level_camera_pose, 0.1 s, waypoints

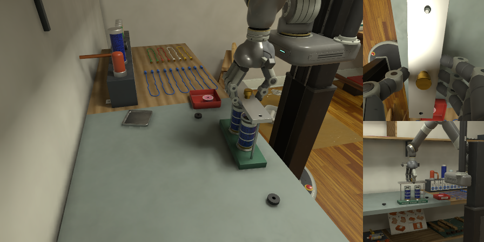R 207 348 657, 0 100 0, -99 0 -12, 53, tips 0 -39 175, 30 38 178, 0 38 178, -30 38 178. Base. Camera 548, -1 56 83, 100 1 0
R552587414500600500401500488053t500500500i500500500m500500500r500500500 B500500500

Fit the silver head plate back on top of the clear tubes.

R552588414500600500401500488039t500527492i500485497m500486497r500484497
